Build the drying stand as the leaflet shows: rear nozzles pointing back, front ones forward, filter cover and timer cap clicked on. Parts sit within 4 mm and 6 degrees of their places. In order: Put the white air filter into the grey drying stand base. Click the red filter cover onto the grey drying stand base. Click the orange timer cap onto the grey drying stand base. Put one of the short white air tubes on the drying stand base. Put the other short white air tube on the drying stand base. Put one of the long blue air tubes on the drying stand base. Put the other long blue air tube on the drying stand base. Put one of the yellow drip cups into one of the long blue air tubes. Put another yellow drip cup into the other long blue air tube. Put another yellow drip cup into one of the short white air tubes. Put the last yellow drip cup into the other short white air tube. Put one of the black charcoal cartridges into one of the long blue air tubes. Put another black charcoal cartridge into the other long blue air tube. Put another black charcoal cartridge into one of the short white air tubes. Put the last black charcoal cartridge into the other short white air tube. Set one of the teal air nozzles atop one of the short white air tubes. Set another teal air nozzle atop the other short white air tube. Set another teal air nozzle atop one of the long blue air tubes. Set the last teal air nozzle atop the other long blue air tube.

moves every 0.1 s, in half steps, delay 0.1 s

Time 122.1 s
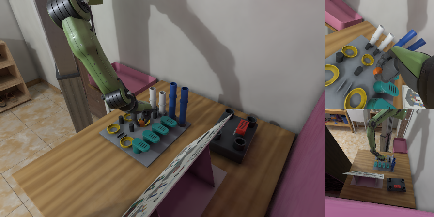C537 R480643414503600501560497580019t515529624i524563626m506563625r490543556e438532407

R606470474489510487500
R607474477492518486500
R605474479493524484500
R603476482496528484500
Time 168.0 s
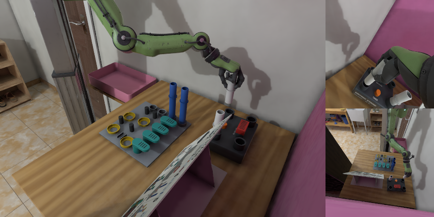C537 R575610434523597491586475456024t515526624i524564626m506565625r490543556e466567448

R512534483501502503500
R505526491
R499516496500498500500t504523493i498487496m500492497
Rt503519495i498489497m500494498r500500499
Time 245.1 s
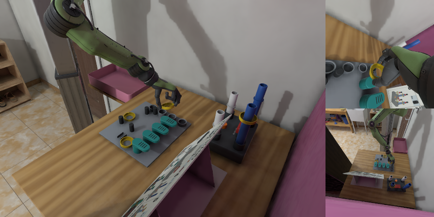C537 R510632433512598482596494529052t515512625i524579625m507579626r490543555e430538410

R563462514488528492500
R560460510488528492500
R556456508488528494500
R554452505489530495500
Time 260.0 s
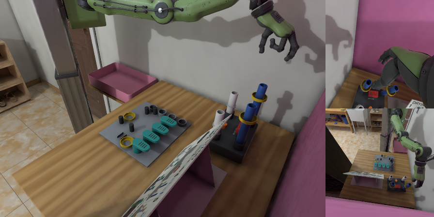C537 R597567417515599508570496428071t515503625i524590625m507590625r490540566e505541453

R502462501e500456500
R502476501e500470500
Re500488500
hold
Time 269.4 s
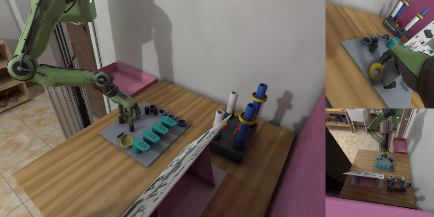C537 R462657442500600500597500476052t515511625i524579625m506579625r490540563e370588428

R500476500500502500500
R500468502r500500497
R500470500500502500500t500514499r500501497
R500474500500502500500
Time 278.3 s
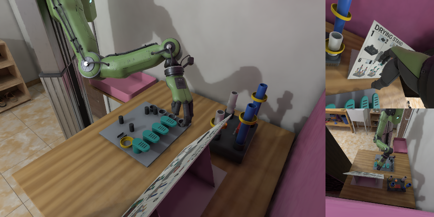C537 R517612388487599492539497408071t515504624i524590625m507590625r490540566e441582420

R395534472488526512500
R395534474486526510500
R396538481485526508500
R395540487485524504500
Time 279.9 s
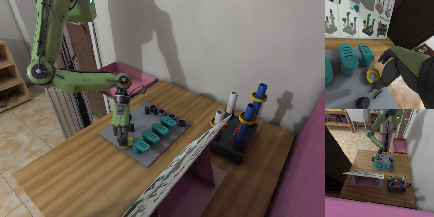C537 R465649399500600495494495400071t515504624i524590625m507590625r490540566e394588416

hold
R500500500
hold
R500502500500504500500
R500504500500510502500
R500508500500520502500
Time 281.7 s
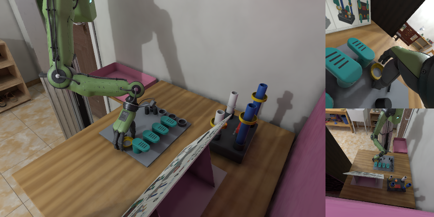C537 R465658400498600496450496413070t514504624i524590625m507590625r490540566e406596426

hold
Ri500495500m500495500
Rt500505500i500495500m500495500
Rt500505500i500495500m500495500
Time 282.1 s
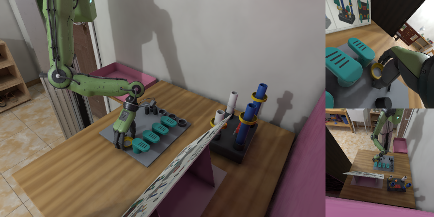C537 R465658400498600497450496413063t515506624i524585625m507585625r490540566e406596426

Ri500495500m500495500
Rt500505500i500495500m500495500
Rt501505500i500495500m500495500
Rt501505500i500495500m500495500
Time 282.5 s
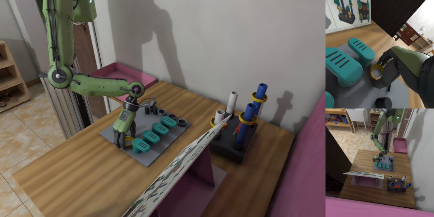C537 R465658400498600497450496413055t514508624i524578625m507579625r490540566e406596426

Rt501502500i500499500m500499500
Rt501508500i500498500m500498499r500500499
Rt501513499i500496499m500496498r500500497
Rt501516499i499495499m500495498
Rr500500497
R498496498500496500500t501515499i499493499m499493499r500500497
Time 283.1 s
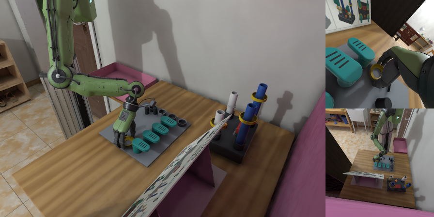C537 R465658400498600496450496413053t515509624i524577625m507577625r490540564e406596426

R498488498500490500500
R500480500500480500500r500500497
R500476500500472500500
R500476500500466500500t500515499r500501497
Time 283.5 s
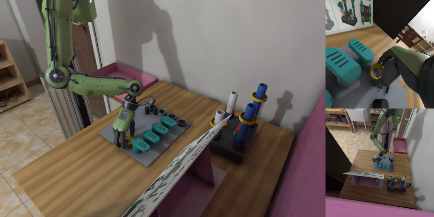C537 R465656400498600496457496410052t515510624i523577625m506577625r490540561e404595424

R500476500500462500500
R500482502500464500500
R500486500500468500500r500501498
R500492500500476500500
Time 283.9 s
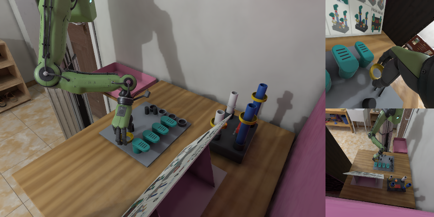C537 R465651400499600495481495402052t514510624i523577625m506577625r490541558e397591419

R500494500500482500500
R500496502500490500500
hold
hold
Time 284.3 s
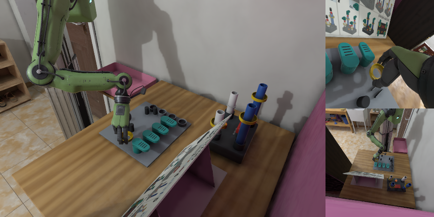C537 R465650400499600495494495400052t514510624i523577625m506577625r490542556e394588417

hold
R498498502500496502500
R494494501500494502500
R484488500497494506500
R476480497495498509500
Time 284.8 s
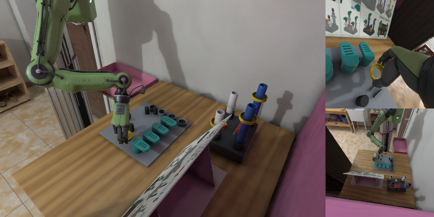C537 R464649400499600495497495400052t514510624i523577625m506577625r490542556e393588416

R473474494492500513500
R475470488490504515500
R485468482490504515500
R496466475490506513500
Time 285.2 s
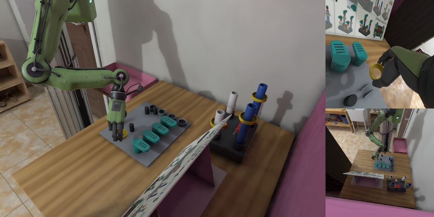C537 R459644398491599489498489401052t514510624i523577625m506577625r490542556e392585413

R511466467490506511500
R524468461491506509500
R541470455493504505500
R550472451494504501500
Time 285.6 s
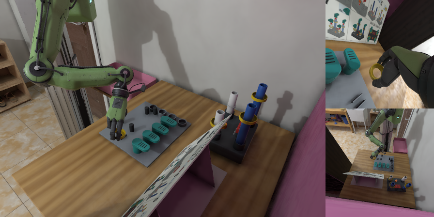C537 R460638392483597483495482402052t514510624i523577625m506577625r490542556e398584411

R558474450496504497500
R560478450499504496500
R558482452499504494500
R553484455501504494500
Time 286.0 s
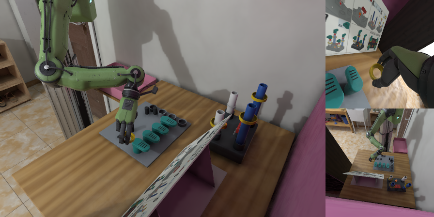C537 R472632382482597481492480402052t514510624i523577625m506577625r490542556e408583410

R544488464
R534492475501502496500
R521494483501500496500
R514496490
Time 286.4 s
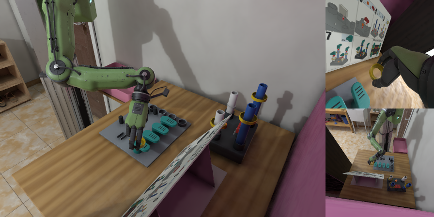C537 R481630374485597483489481402052t514510624i523577625m506577625r490542556e417583411

R507496495500500498500
hold
hold
hold
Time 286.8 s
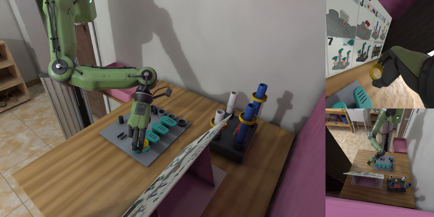C537 R483630372486598483489482402052t514510624i523577625m506577625r490542556e418582411

R498500500 B500500505
B499500517
B497500535
R502498502 B496500552
R503498505 B495500564
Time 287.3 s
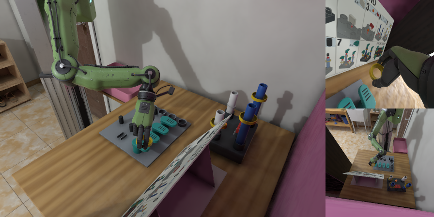C537 R489630377487598482493481402052t514510624i523577625m506577625r490542556e422582412

B495500569
B495500567
B496500558
B496500544
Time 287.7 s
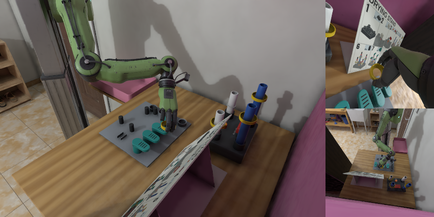C537 R511630398491598481511482402052t514510624i523577625m506577625r490542556e439582420

R498500499 B497500526
B500500514
R499500497 B507500517
B515500533
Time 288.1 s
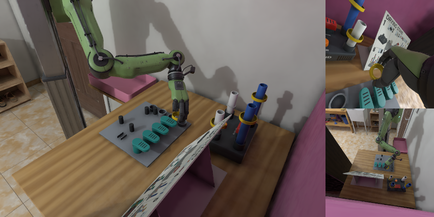C537 R520629410492598480520482404052t514510624i523577625m506577625r490542556e446582426

B521501549
Rt499515499i499492499m501493499r500501500 B524501556
R501500506 B523501551
B518500539
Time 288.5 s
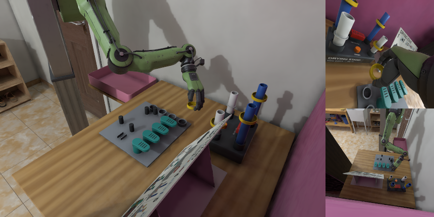C537 R540630432495598479532482407052t514510624i523577625m506577625r490542556e464582438

B509500522
R496498495t502515499i499493499
R497498495
hold
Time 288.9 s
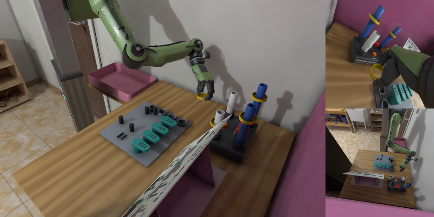C537 R549630446496598478539481410052t512510624i523576625m507577625r490543556e474582446

hold
R503498502 B500500500
R505490497500504500500
R510478490498508499500t503515499
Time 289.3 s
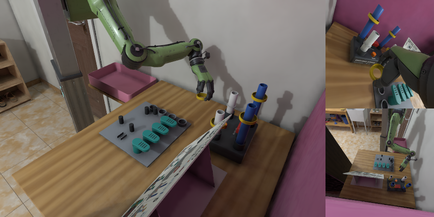C537 R549629445497598478539481410052t513510624i523576625m507577625r490543556e473582446

R518464484497512500500
R525454481497516500500
R529448482500518500500
R531446481500516500500
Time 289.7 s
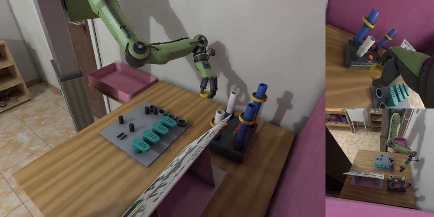C537 R552623442495597477532480407052t515509624i523576625m507577625r490543556e478580447

R533446480503514500500
R535448479504514498500
R539454480507512498500
R541462481508508499500
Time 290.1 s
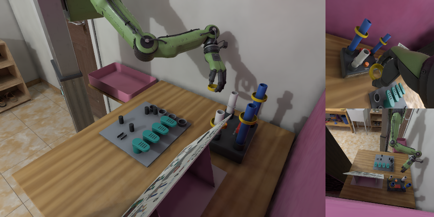C537 R559612439493598480521482404052t515509624i523576625m507577625r490543556e486575450

R542470482510504497500
R543476481508502496500
R542484480509500495500
R541492481509498495500
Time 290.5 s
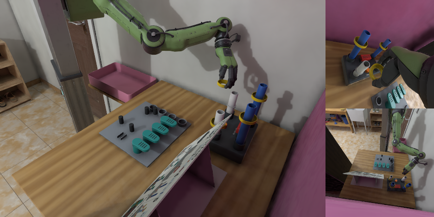C537 R568606435493599487517488402052t515509624i523576625m507577625r490543556e493569454

R535502485508496493500
R531510486505496494500
R522516489504496495500
R515520491502496497500
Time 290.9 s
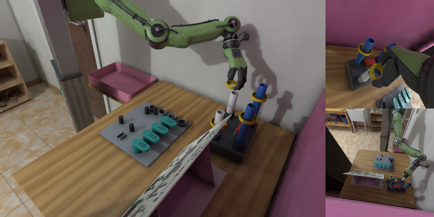C537 R576606431497600493518494402052t515509624i523576625m507577625r490543556e497565457

R508520496
R503516500500498497500
R502508501
hold
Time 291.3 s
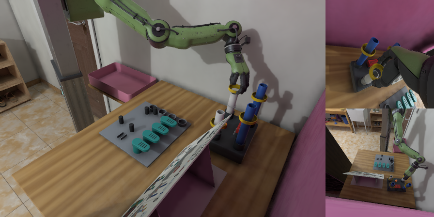C537 R578610430499600494520495402052t515509624i523576625m507577625r490543556e498565458

hold
R498504499503504500500
R498510499503506500500
R498512499503504500500
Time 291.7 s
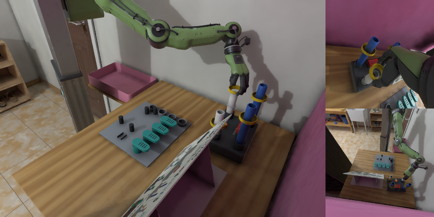C537 R578611430500600495519495402052t515509624i523576625m507577625r490543556e498565458

R500512500
R500512500
R499512502
hold
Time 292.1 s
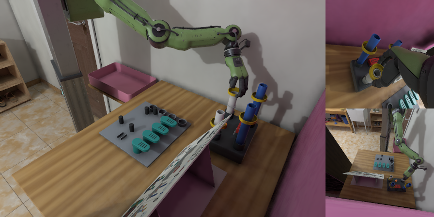C537 R578613430500600496518496402052t515509624i523576625m507577625r490543556e498566459

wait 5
R500498500
hold
hold
Rt500515498
hold
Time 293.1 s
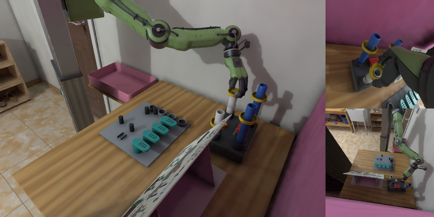C537 R578614430500600496518496402052t515509624i523576625m507577625r490543556e498566459

R500504500500498500500
R500512500500496500500
R499522502500496500500
R499530502500494500500
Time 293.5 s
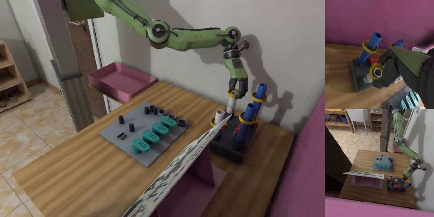C537 R578615430500600496519496402052t514510624i523576625m507577626r490543556e498566459

R500534500500492500500
R500534500500492500500
R500532500500492500500
R499532502500492500500
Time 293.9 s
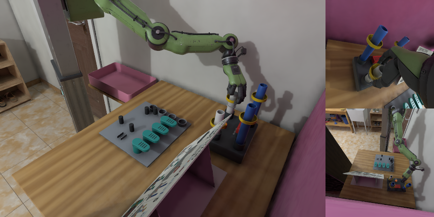C537 R578622430500600496524496403052t514510624i523576625m507577626r490543556e497568460

R499528502500492500500
R500522500
R500512500500496500500
hold
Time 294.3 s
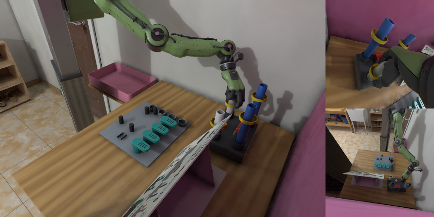C537 R578628430500600496529496404052t514510624i523576625m507577626r490543556e496570460

hold
Rt502515499
R500500500
Rt501508500i500497500m500496499
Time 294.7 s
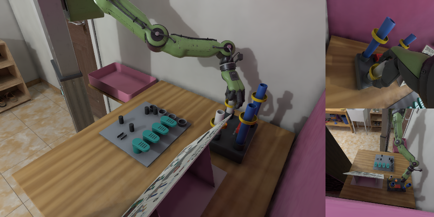C537 R578628430500600496529496405052t514510624i523576625m507577626r490543556e496570460

Rt499500500i500499500m500500501
Rt499499500i500501500m500502500
Rt500498500i500503500m500503500
Rt500497500i500504500m500504500
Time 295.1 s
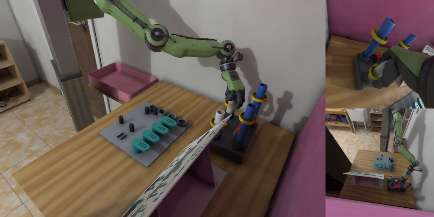C537 R578628430500600496529496405055t514508624i524578625m507578626r490543556e496570460

Rt500493500i500510500m500510500r500499502
Rt501492500i500513500m500513500r500499505
Rt501496500r500499505
Rr500499506
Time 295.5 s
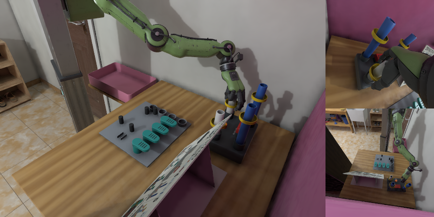C537 R578628430500600496529496405074t514501624i524589626m507590626r490542559e496570460

Rr500499505
R500494500500502500500r500499504
R500482500500506500500
R502466501500508500500
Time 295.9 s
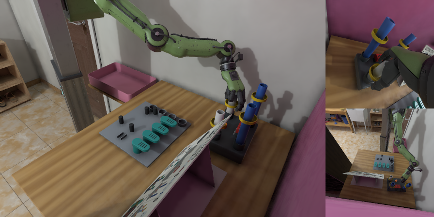C537 R578627430500600496528496404077t515501624i524592625m507593626r490541565e496570460

R500452500500510500500
R500440500500512500500
R499430502500514500500
R493438502499512502500
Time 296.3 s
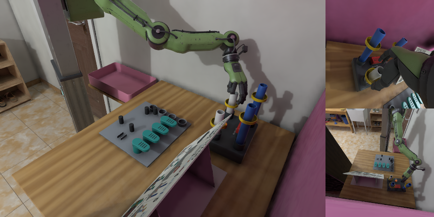C537 R578617430500600496521496402077t515501624i524592625m507593626r490541566e498567459

R480458502496510502500
R469478506492510504500t500510501i500492500m499492500
R456486514489512504500t500514501i500488500m499489500
R448492520487512500500t500513500i500488500m500488499
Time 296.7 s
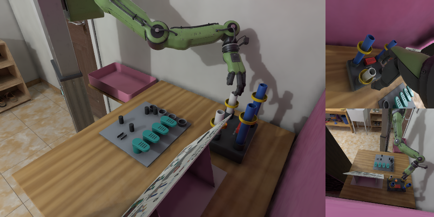C537 R574609431498600492513493401068t515505625i524588626m506589626r490541566e497566457

R440502527484510498500t500509500i500488500m500488500
R437514532483504492500t500508500i500489500m500488500
R433526536483498489500t500508500i500495500m500495500
R428540540487494487500t500503500i500496500m500495500
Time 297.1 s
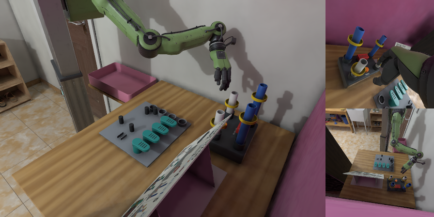C537 R562610436501598481508481402040t515518625i524573626m506574626r490541566e489572451

R422554543491490485500t500504500
R418560542497486488500t500503499i500496499m500496499
R415564537502486488500t500502500i500499500m500499500
R413562533505486491500
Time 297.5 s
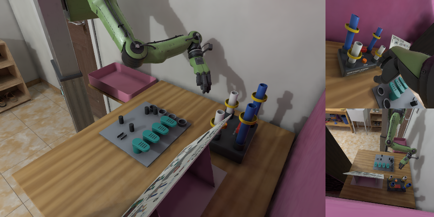C537 R546620444513596476513474404032t515523624i524570625m506570625r490541566e474579443

R410560530508486493500
R408556526510488497500
R406554522512490502500
R404548518510494503500
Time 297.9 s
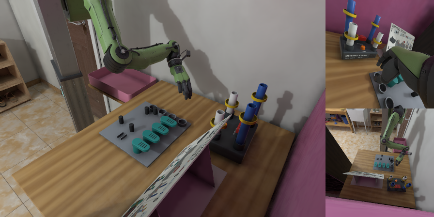C537 R527632449519597482521479405033t515523625i524570626m506570626r490541566e459581434

R400544513512496504500
R399538509511498506500
R398534503511500506500
R410526500509502507500
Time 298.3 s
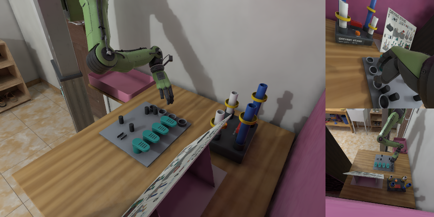C537 R506640452517598491524487404033t515523625i524570626m506570626r490541566e446579428

R427520498505504507500
R453514498502506507500
R476510499
R492506501500504503500
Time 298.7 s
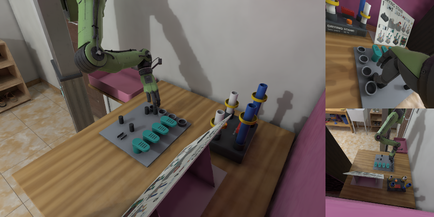C537 R493644451512599494522491403033t515523625i524570626m506570626r490541566e437576425

R499502502500502500500
hold
R500500500
hold
R500502500500502500500
R502506501500508500500
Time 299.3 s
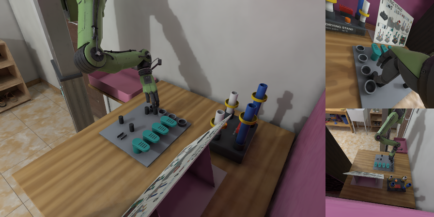C537 R492645451512599494521491403033t515523625i524570626m506570626r490541566e436577425

R503514502500514500500
R502520501500520500500
R500522500500522500500
R500522500500520500500
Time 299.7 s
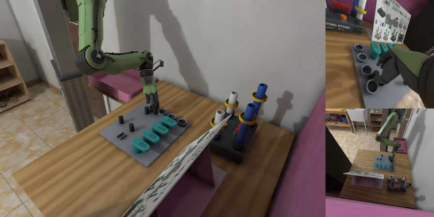C537 R493647451511599493512491401033t515523625i524570626m506570626r490541566e436581429

R500518500500514500500
R500514500500510500500
R502508501500506500500
hold
